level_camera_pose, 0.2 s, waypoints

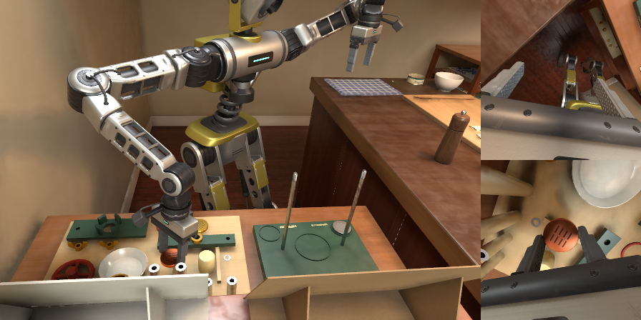R -135 626 548, -10 99 -12, -77 0 64, 53. L 405 292 1079, 0 100 0, -69 0 -72, 110. Base. Camera 703, 3 54 84, 100 -5 0
R466656387490599488423500564053 L601573520500600500431500428110 B500500500

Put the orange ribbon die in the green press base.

R480647403493599486411500545047
